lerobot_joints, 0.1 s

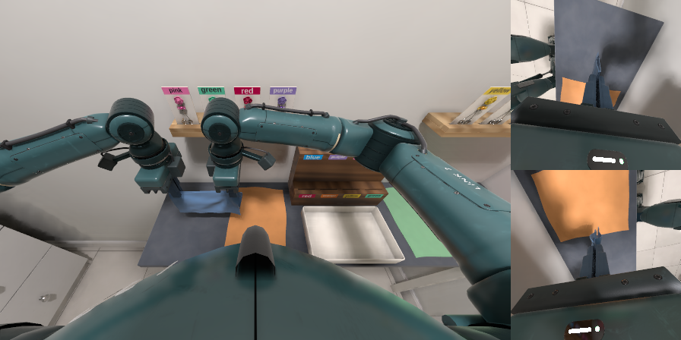R joints 79 6 -81 99 81 -99 3, 365 58 176, 0 0 -100, -100 1 0, 3. L joints 71 56 -70 126 83 -99 -22, 364 205 178, 1 -1 -100, 100 0 1, 3. Torso joints 378. Base. Head 0 48. Camera 108 0 544, 67 0 -74, 0 -100 0
{"right_j1.pos": 79.3, "right_j2.pos": 5.6, "right_j3.pos": -81.1, "right_j4.pos": 99.1, "right_j5.pos": 80.6, "right_j6.pos": -99.1, "right_j7.pos": 2.8, "right_grip.pos": 2, "left_j1.pos": 71.4, "left_j2.pos": 55.7, "left_j3.pos": -70.3, "left_j4.pos": 126.3, "left_j5.pos": 83.4, "left_j6.pos": -98.8, "left_j7.pos": -21.6, "left_grip.pos": 3, "t1.pos": 377.8, "forward.pos": 0.0, "left.pos": 0.0, "turn_left.pos": 0.0, "pan.pos": 0.0, "tilt.pos": 47.9}

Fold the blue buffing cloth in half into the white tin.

{"right_j1.pos": 79.2, "right_j2.pos": 5.6, "right_j3.pos": -81.2, "right_j4.pos": 99.0, "right_j5.pos": 80.6, "right_j6.pos": -99.2, "right_j7.pos": 2.7, "right_grip.pos": 0, "left_j1.pos": 71.3, "left_j2.pos": 55.6, "left_j3.pos": -70.4, "left_j4.pos": 126.1, "left_j5.pos": 83.2, "left_j6.pos": -98.9, "left_j7.pos": -21.7, "left_grip.pos": 0, "t1.pos": 377.9, "forward.pos": 0.6, "left.pos": -31.7, "turn_left.pos": 0.0, "pan.pos": 0.0, "tilt.pos": 47.7}
